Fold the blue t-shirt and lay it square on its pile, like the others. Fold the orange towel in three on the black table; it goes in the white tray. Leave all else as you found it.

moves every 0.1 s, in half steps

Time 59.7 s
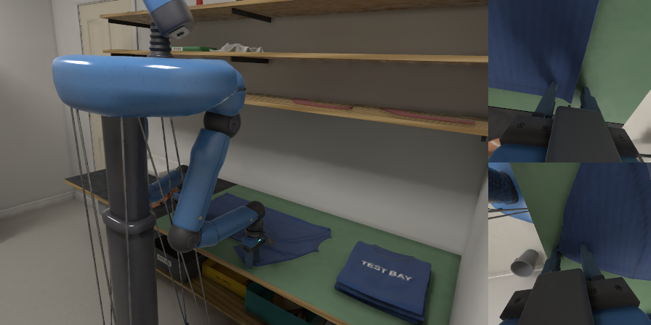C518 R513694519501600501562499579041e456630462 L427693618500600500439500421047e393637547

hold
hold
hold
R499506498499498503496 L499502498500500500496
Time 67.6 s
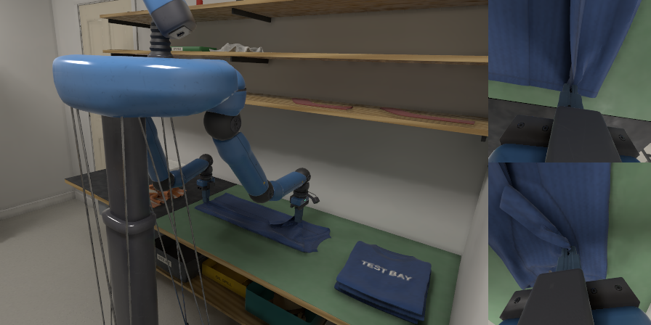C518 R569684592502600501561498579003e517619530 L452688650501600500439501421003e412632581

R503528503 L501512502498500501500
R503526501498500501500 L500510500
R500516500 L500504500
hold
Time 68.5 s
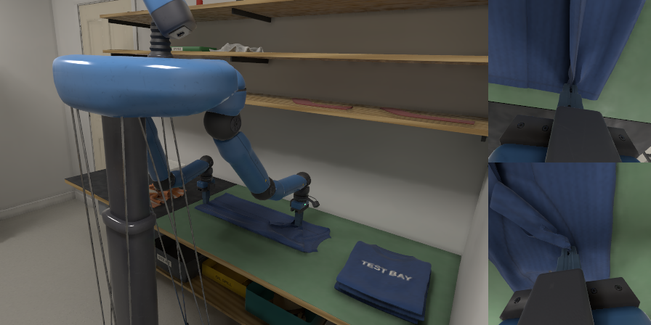C518 R570688593501600500561499579003e518617532 L452690650500600500439500421003e412632581

R502498504502500499513 L502498504500500500513
R504498505504500498500 L503498503
R504500505504500498521 L504498505500500500518
R505498507 L505498507
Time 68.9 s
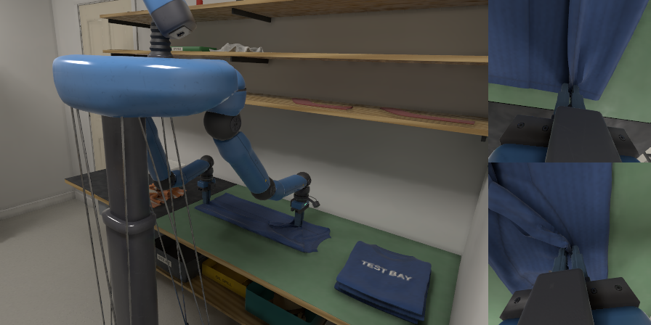C518 R570688594502600502561497579020e519617532 L453689651500600499439500421008e413631582

R506496508501500497512 L506498508500500500524
R505498511503500497500 L508498508
R505498513503500497500 L508498509
R510496518505500496500 L509496511
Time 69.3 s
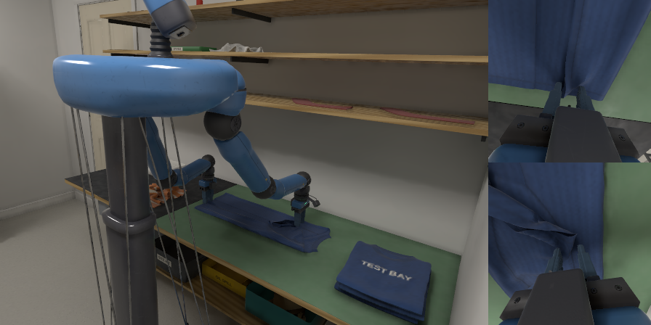C518 R572688596504600504561495579032e519616533 L454689653500600499439500421032e414630584

R509496522508500494500 L510496513
R509496527510500493500 L512496517
R510494528508500494500 L514494518
R512492528508500494500 L513492516
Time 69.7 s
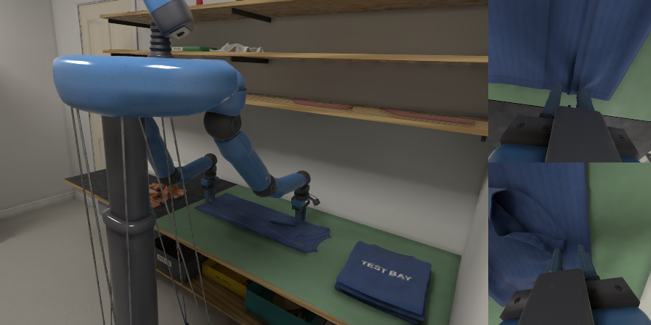C518 R574687602508599510561487578032e520614535 L457688657500600499439500421032e416628588

R509490522508500494500 L511490515
R507484517505500496500 L510484513
R505476511 L509478511
R503468507 L508468509
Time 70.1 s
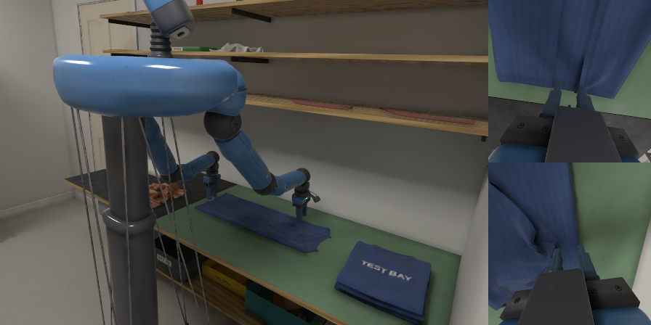C518 R576683606511598514560482578032e520613536 L460685660500600499439500421032e419626592

R503460507 L506458508
R502452506 L505450507
R502454504 L505452507
R498472501 L502470504
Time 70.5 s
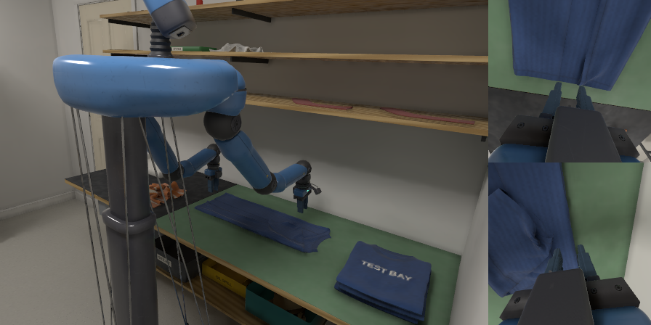C518 R576675607511598514560482578032e520613536 L461676662500600500439500421032e420625594

hold
L500500500
hold
R502500499500502500500 L499500498500498500500
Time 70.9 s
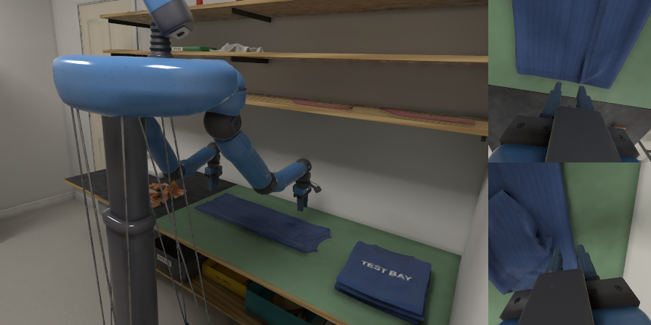C518 R576673607511598514560482578032e520613536 L461674662500600499439500421032e420624594

R501498497500508500500 L498500496500494500500
R500498496500514500500 L496500495500490500500
R499498494501518502500 L495498493499486498500
R499498494503518501500 L495498493499486498500
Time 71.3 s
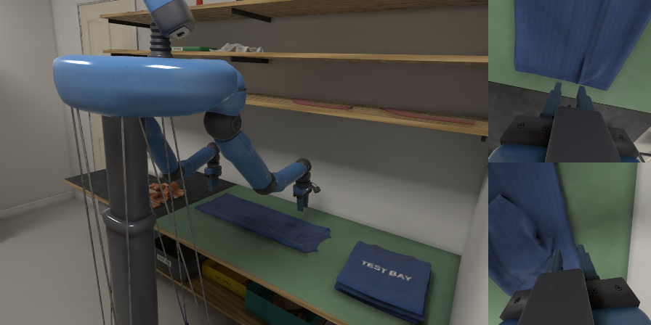C518 R576672607512598513567483572032e520613536 L460674661501600499445500417032e419625593

R499498492502520499500 L495500493500486500500
R499498492500524500503 L492500492499484498503
R499498494501524502500 L492500492499482498500
R499498492503526501500 L492500492499480498500
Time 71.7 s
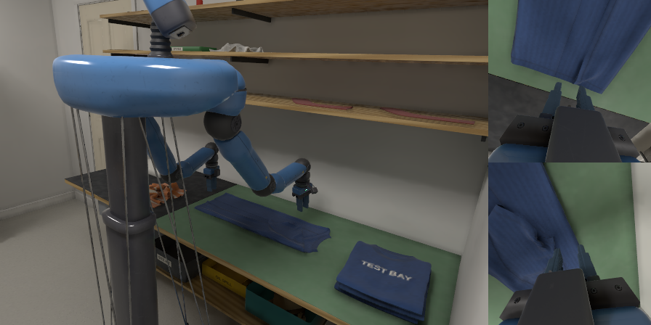C518 R576672605513598512579482559032e519615535 L459674659502600499455500410033e418626591

R498498490503528501500 L493500490499478498500
R499498492503528501504 L493498490499478498500
R501498491503528501500 L493498490499480498500
R500498489501528502500 L492500491497480499500
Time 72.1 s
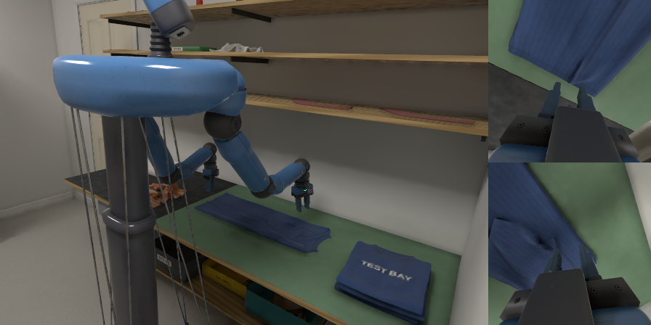C518 R576672603515598511589482542036e518616534 L458674658503600499469500405035e416628589

R498498490501528502500 L492500491497478499500
R499498492503528501500 L492498492499478498503
R499498492503528501500 L492500491499480498500
R498496490503528501503 L493500490499480498500
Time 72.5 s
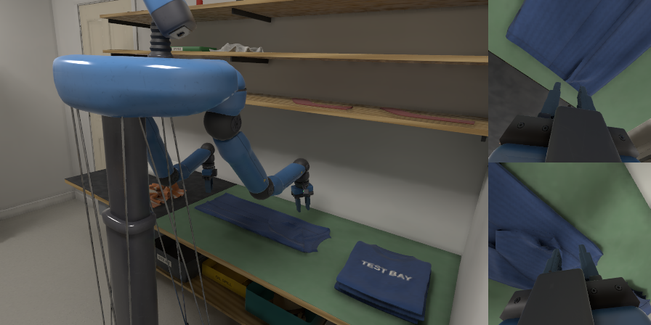C518 R576672601516598509596482521036e517617533 L456674656505600498485499401035e415629587

R498496490502528499500 L493500490499478498500
R501498491500528500500 L492500491499478498500
R501498491501528502500 L492500491497480499500
R499498492503528501500 L494500492497480499500
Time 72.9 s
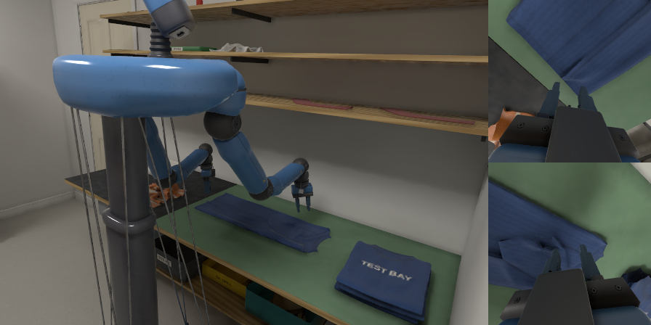C518 R576671599517598506598483497039e516618532 L454674653507600498504498400038e413630585

R498498490503528501500 L494498492499478498500
R498498490503528501500 L492498491499478498503
R498498490503528501500 L492500491499480498500
R498498490501528502503 L492500491499480498500
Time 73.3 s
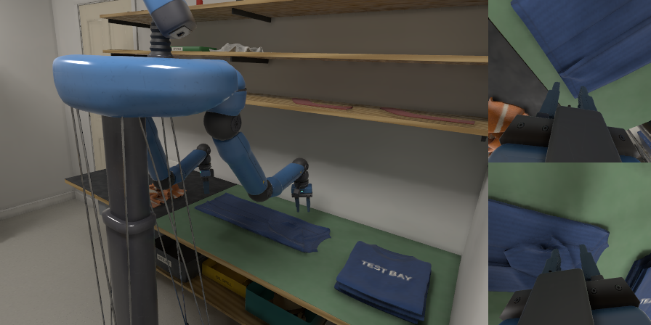C518 R575671597518598505596484478039e516619531 L453674651508600499518497402038e411631583

R500496489501528502500 L492498491499478498500
R501496491503528501500 L492500491497478499500
R499498492503530501500 L494500492497480499500
R498498490503528501500 L494500492499480498500
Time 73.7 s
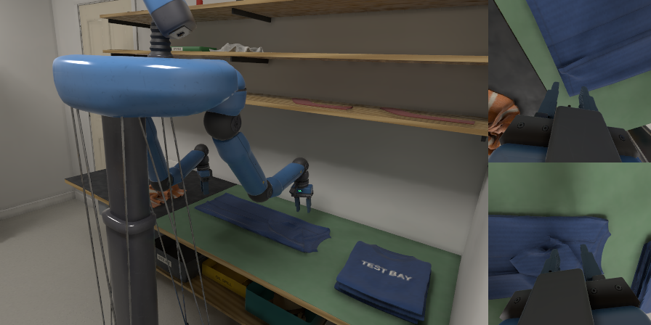C518 R575670595517598502588486454042e516619531 L451674649510600499536496407041e410632580

R498498490503528501500 L492500491499478498500
R498498490501528502500 L492498491499478498503
R499496492501528502500 L492498491499480498500
R499496492503528501503 L492500491499480498500
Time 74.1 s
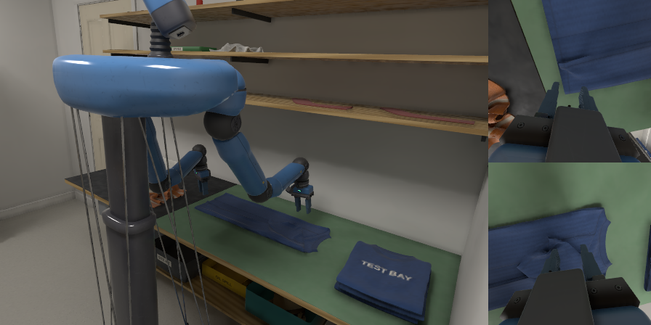C518 R575670593516599500576487436042e516619531 L449674647511599500551495414041e408634577

R498498490503528501500 L494500492497478499500
R498498490503528501500 L494500492497478499500
R499498492501528502500 L492500491499480498500
R499498492501526502500 L492500491499482498500
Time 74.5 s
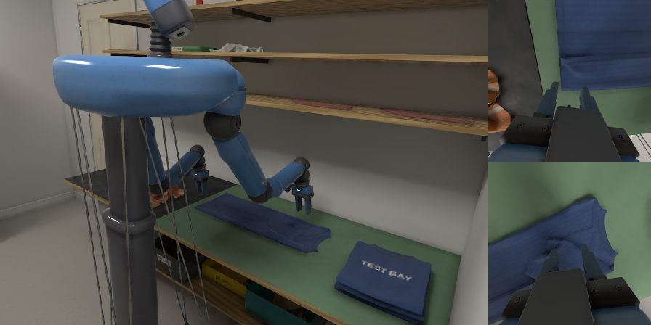C518 R574669591515599498560489421045e516619530 L448674645512599501564493424044e406634575

R499498492502524499500 L494498492499482498500
R499498492502522499500 L495498493499482498500
R497498493501520502500 L493500494500484500500
R498498494501520502500 L493500494500486500500
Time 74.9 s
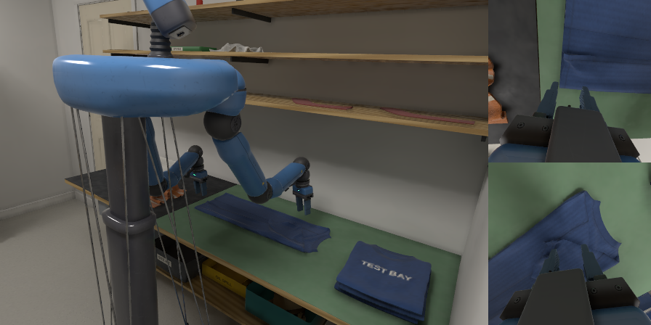C518 R574669589514599496545490411045e516620530 L446674644513599502574492433044e405635572

R499500494502518499500 L496500495499488498500
R499500494502514499500 L496500495499490498500
R499498498501508502500 L497500497500494500500
hold
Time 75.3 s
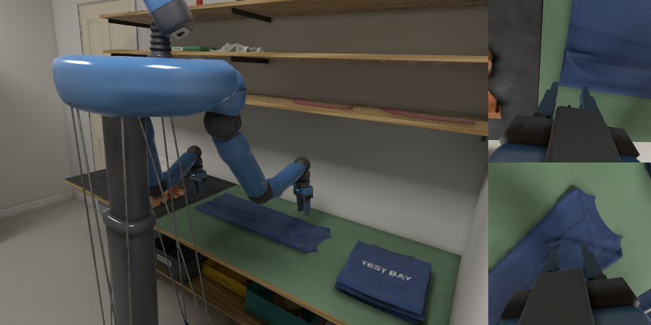C518 R574669588513599496535491407045e516620529 L445674643514599503579491439044e404635571

hold
hold
L502498499
L506498498 B500501502
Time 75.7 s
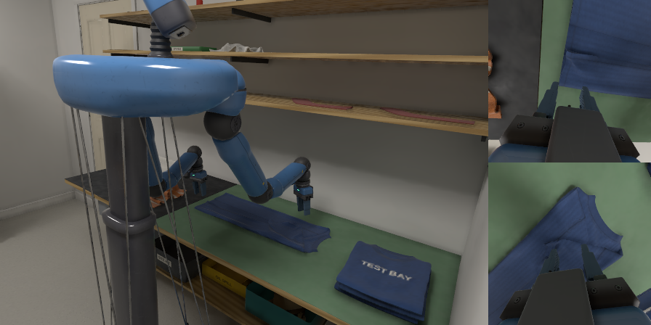C518 R574669588513599496535491407045e516620530 L446674643513599503579491439044e404635571

L509500496 B501501503
L511500495500502500500 B501502505
L515500494500504500500 B501502507
L518500492 B502503508
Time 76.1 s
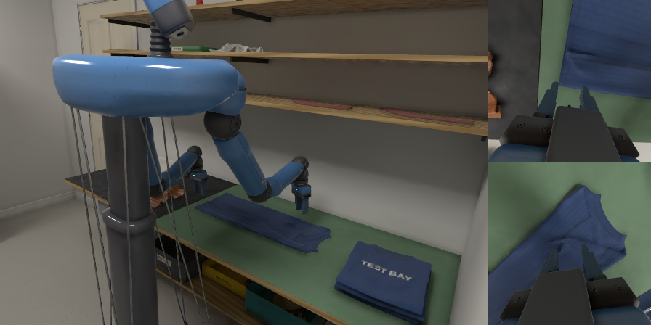C518 R572669592513599496537491407045e515620532 L446674643513599503579491439044e404635571

L519500490500504500500 B502503509
L523500488500506500500 B502504511
L529500486500506500500 B502504513
L531498485499506498500 B503505514
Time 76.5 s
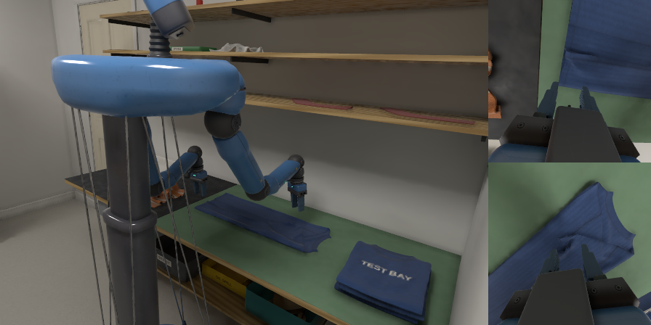C518 R568669599513599497540491409045e513620536 L446674643513599503578492439044e402635572

L532500484499506498500 B503505515
L537500484500506500500 B503505516
L540500483500506500500 B503506517
R499500498 L542498480500508500500 B503507518
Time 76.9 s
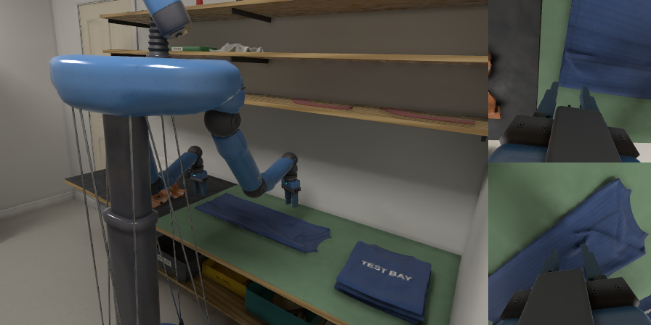C518 R563669608513599497544491411045e511620543 L446674643513599503579491439044e400635574

L543498479500508500500 B504507519
L543500479499508498500 B504507521
L545500479499508498500 B504507522
L549500477500508500500 B504507522
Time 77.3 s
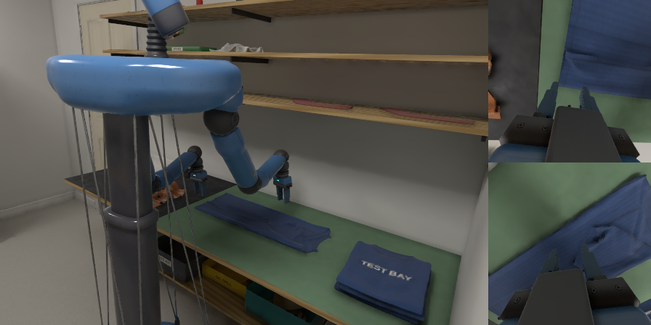C518 R553669621513599498551491414045e506620552 L446674643514599503579491439044e396635575

L550498474500510500500 B504507522
L552498474500510500500 B504508523
L553500475500510500500 B504508523
L553500475499510498500 B504508523
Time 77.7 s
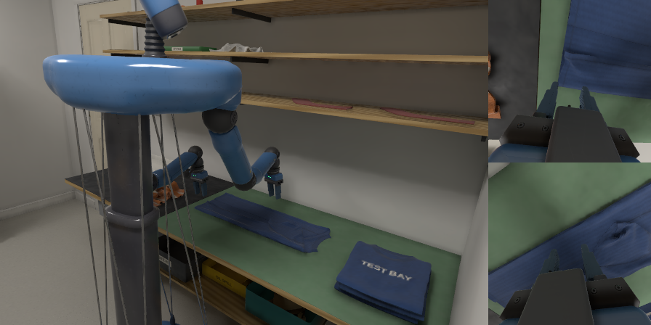C518 R543669633514599499557491418045e501620561 L447674642513599503578492438044e394634577

L551498476499510498500 B505508523
L552498474500510500500 B505509524
L553500475500510500500 B504509524
L553500475500508500500 B504508524
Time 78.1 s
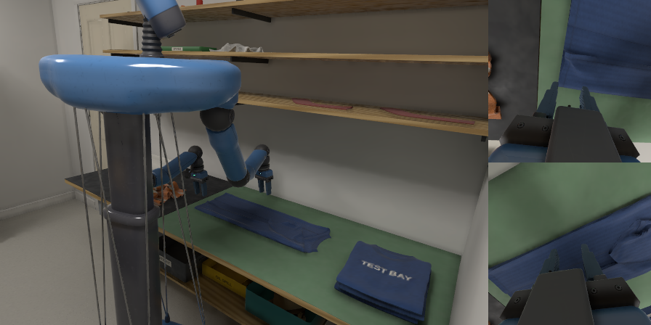C518 R532669644514599500562491422045e495620570 L446674643513599503578491438044e391633579

L550498474500508500500 B504507523
L550498474499510498500 B504508523
L551500476499510498500 B504508522
L549500477500508500500 B504507522
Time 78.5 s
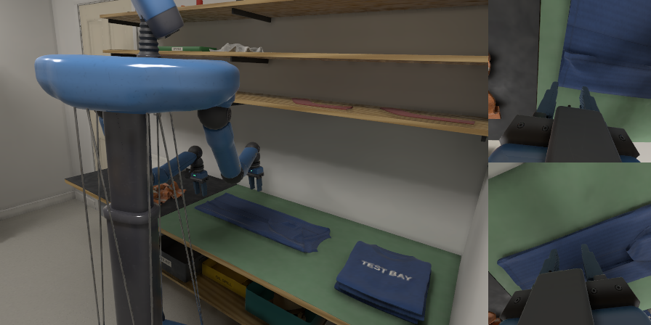C518 R520669655514599501567491427045e488620578 L447674643513599503578491438044e389632581

L545500479500508500500 B504507521
L545498479500508500500 B504507520
L543498479500508500500 B504507519
L539500479500508500500 B504506519
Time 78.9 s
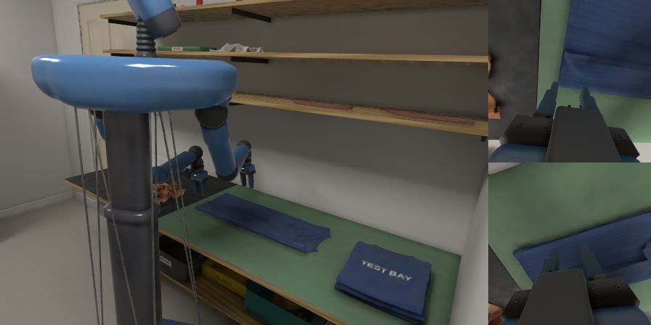C518 R509669664513599502572491431045e482620585 L447674643513599503578492439044e387630582

L538498482499508498500 B503506518
L536498482499506498500 B503506516
L532500484500506500500 B503505515
L531500485500506500500 B503504514
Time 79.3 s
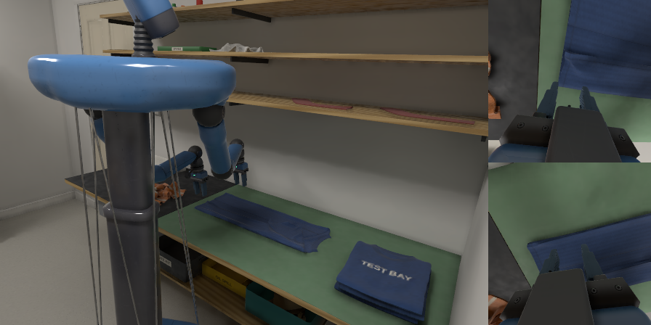C518 R498669671513599502576491435045e476620591 L446674643513599503578491439044e386629583

L528498488500504500500 B502504512
L526498489500504500500 B502504510
L519500490500504500500 B502503509
L518500490500504500500 B501503508
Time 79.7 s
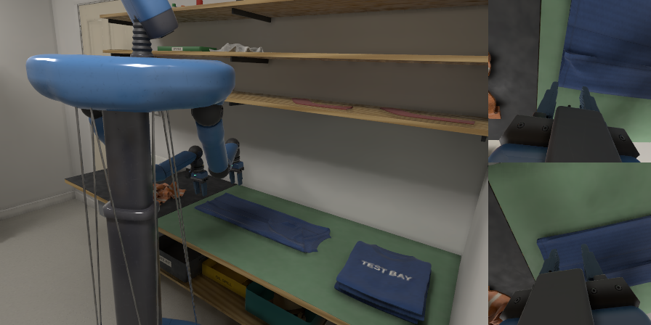C518 R493669675513599503578491438045e473620594 L447674643513599503578491439044e385628584

L515498494 B501503507
L511498495 B501502505
L505500496500502500500 B501501503
L504500498
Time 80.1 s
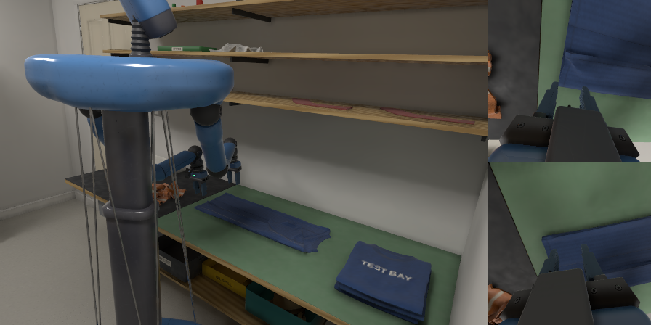C518 R490669677513599503579491439045e471620596 L446674643513599503578491438044e384628584

hold
hold
hold
hold
R498500501
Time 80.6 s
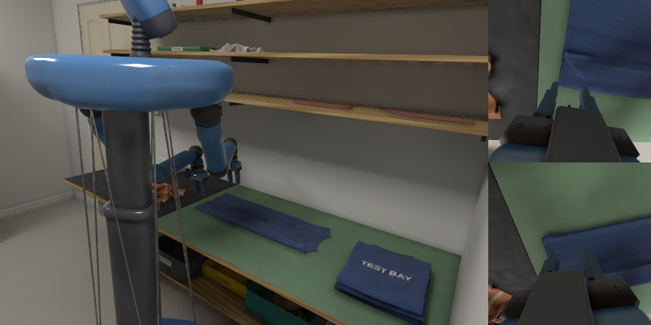C518 R490669676513599503578491439045e471620596 L447674643513599503578491438044e385628584

R488510507 L497508499
R476522515 L495516498
R468528518 L493522499
R466530521 L493524499
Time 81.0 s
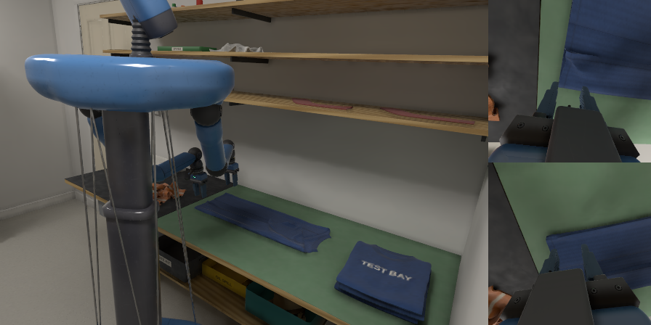C518 R485673679513599503578491439045e469618598 L446677643513599502578491438044e384628583

R466534521 L495524498
R470534517 L495526498
R476530515 L495526498502498499500
R482530510 L496524500
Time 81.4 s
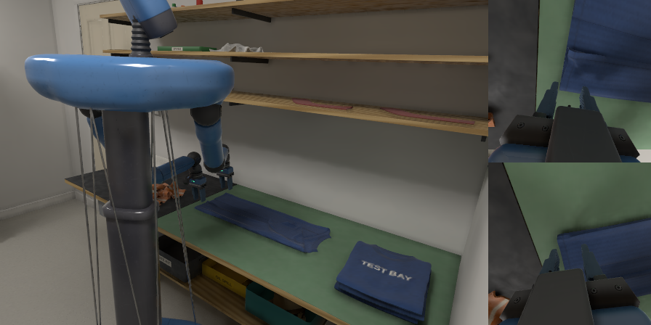C518 R479681683513599503578491439045e466615602 L444683642513599503579491439044e382629582

R490528507 L497524499
R494528502 L500522500
R498526501 L500522500
R498526501 L500522500
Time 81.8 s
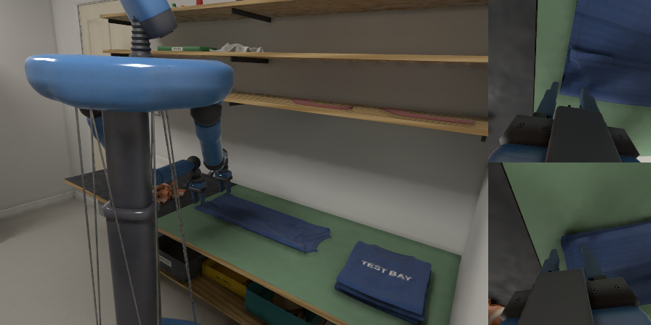C518 R477687684513599503578491439045e466613604 L444688642513599503579491439044e382629582

R498524501 L500520500
R498520501 L500518500
R500518500 L500516500
R500514500 L500512500
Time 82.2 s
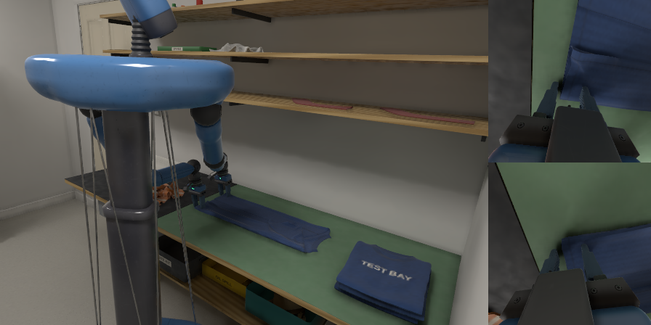C518 R477692684513599503578491439045e466612606 L444693642513599503579491439044e382629582

R500506500 L502506499
hold
hold
R500504500500498500497 L500504500497500499497
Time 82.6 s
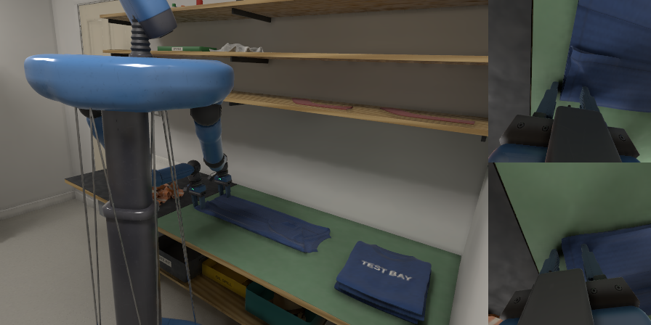C518 R477693684513599503578491439044e466611606 L444693642513599504579492439044e382629582

hold
R502504499500500500493 L502504499500500500494
L503504497
R506502498500500500495 L505502496500500500492
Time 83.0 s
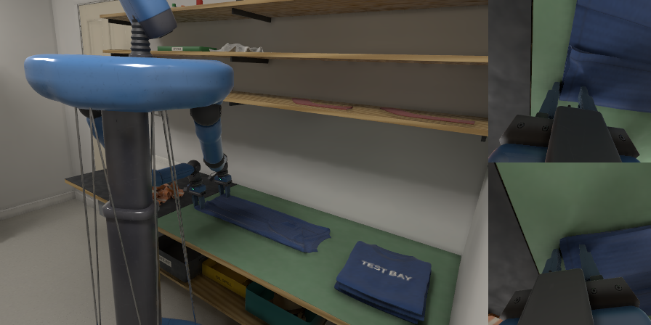C518 R477693684513599503579492439038e466611606 L444693642513599503579492439038e382629582

L507502495
R505502496500500500494 L505502496500500500497
R505502496 L503502497
R505502496500500500496 L503502497500500500496
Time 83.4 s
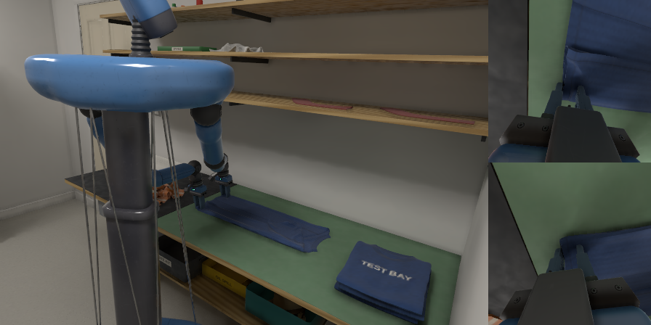C518 R478693684513599503579492439028e466612605 L445693642513599503579492439028e383629582

R505504496 L505502496
R505504496498500501495 L505502496500500500495
R505502496 L505502496
R505504496500500500496 L503502497500500500496
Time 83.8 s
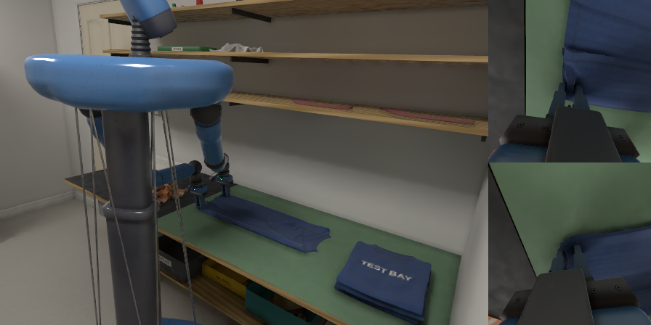C518 R479693683513599503579492439019e467613605 L446693641513599503579491439019e383629582

R504504494 L503502497
R504502494500500500495 L503504497498500501495
R505504496 L503502497
R506504498500500500497 L503502497500500500497
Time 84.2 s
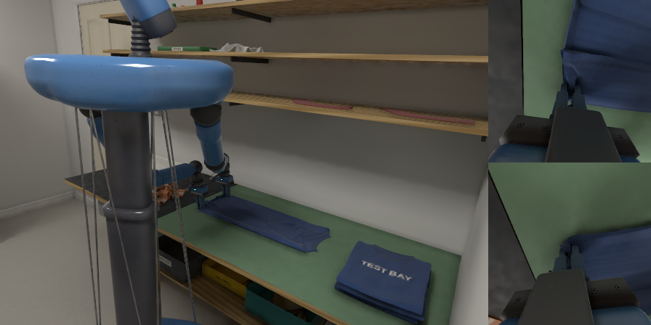C518 R479693682513599503579492439011e467614604 L447693640513599503579491439012e383629582

R505502496 L503504497
R505504496500500500497 L503504497500500500496
R505504496 L504502494
R507504495 L504502494
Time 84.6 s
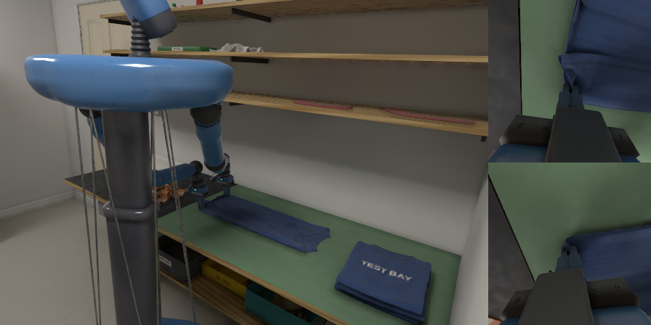C518 R480693682513599503579492439004e467614603 L448693640514599503579491439005e384629582

R507504495 L503504497
L503504497
R503504497500500500490 L503502497500500500490
hold
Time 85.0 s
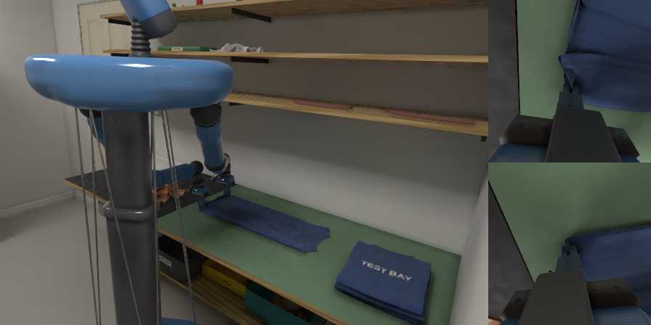C518 R481693682513599503579492439004e468615602 L448693639514599503579491439004e384629581

hold
hold
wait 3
R496496502 L493494503501500502500
R490486507501500502500 L488486507502500504500
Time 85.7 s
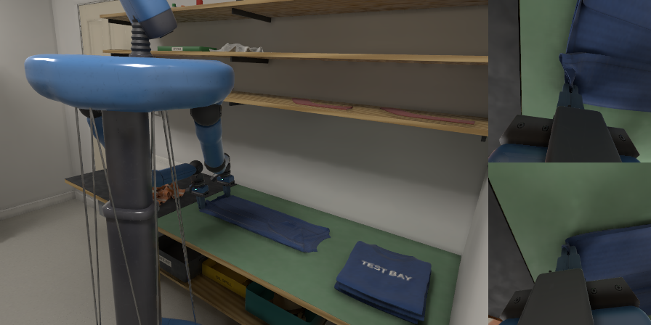C518 R480692682513599504579492439004e467615602 L448692640513599504579492439004e383629581

R486478513502500504500 L485480511502500504500
R484476513504500505500 L484476513504500505500
R480472515504500505500 L482474514504500505500
R479472513504500505500 L480470515504500505500
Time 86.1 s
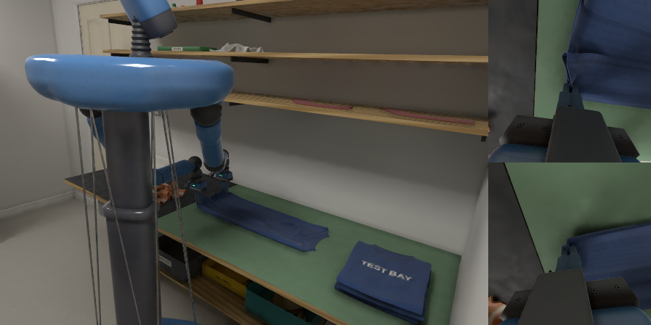C518 R477687684510599506579495439004e467615602 L445687642510599506579495439004e383629581

R479468518504500505500 L478468516504500505500
R477470516502500506500 L477470516505500507500
R476466519505500507500 L476468519505500507500
R476468519505500507500 L476468519504500505500
